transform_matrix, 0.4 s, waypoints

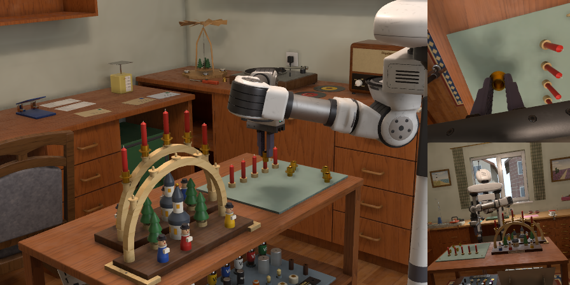R 651 -137 145, 0 1 -100, 98 -18 0, 20. Base. Camera -143 1484 706, 50 -82 -28, -86 -51 -3
matrix: 0.176 0.984 -0.001 0.651 0.984 -0.176 0.006 -0.137 0.005 -0.002 -1.000 0.145; gripper: 0.020
base: 0.000 0.000 0.000

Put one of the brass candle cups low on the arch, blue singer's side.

matrix: 0.177 0.984 -0.002 0.670 0.984 -0.177 0.005 -0.008 0.004 -0.003 -1.000 0.226; gripper: 0.000
